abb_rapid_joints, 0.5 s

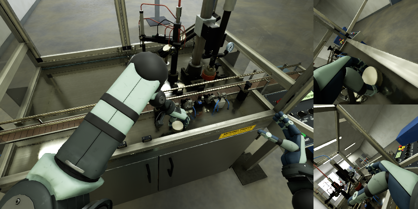R joints 97 57 39 128 -63 27 -26, 511 -121 251, 41 89 17, 90 -43 4, 81, tips 13 -10 103, 18 89 104, 3 90 105, -11 90 102. L joints 113 -6 -25 89 -56 3 -44, 537 156 12, 0 -1 -100, -56 83 -1, 51, tips 13 -4 104, 18 -68 105, 3 -68 105, -10 -64 102. Torso joints 791. Camera 124 37 623, 58 33 -74, 49 -87 0
T_ROB_R: MoveAbsJ [97.2,56.7,39.4,127.9,-63.0,26.6,-26.4], vmax, fine, tool0;
T_ROB_R: g_MoveTo 80.6;
T_ROB_R: Set_thumb [12.5,-10.3,103.3];
T_ROB_R: Set_index [17.8,89.0,104.3];
T_ROB_R: Set_middle [3.3,89.6,105.3];
T_ROB_R: Set_ring [-10.6,89.9,102.2];
T_ROB_L: MoveAbsJ [113.0,-6.2,-25.2,89.1,-55.8,2.7,-43.5], vmax, fine, tool0;
T_ROB_L: g_MoveTo 50.8;
T_ROB_L: Set_thumb [12.7,-4.5,104.2];
T_ROB_L: Set_index [17.6,-68.2,105.1];
T_ROB_L: Set_middle [3.4,-67.5,105.0];
T_ROB_L: Set_ring [-10.3,-64.4,102.1];
Set_torso [791.3];

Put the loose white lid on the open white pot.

T_ROB_R: MoveAbsJ [96.9,56.6,39.4,127.9,-63.3,26.5,-26.6], vmax, fine, tool0;
T_ROB_L: MoveAbsJ [122.3,-6.6,-29.4,91.5,-60.9,-3.6,-40.3], vmax, fine, tool0;
T_ROB_L: g_MoveTo 34.5;
T_ROB_L: Set_thumb [12.7,-15.7,104.2];
T_ROB_L: Set_index [17.7,-61.6,105.4];
T_ROB_L: Set_middle [3.3,-64.6,104.7];
T_ROB_L: Set_ring [-10.3,-62.8,102.1];
Set_torso [792.7];
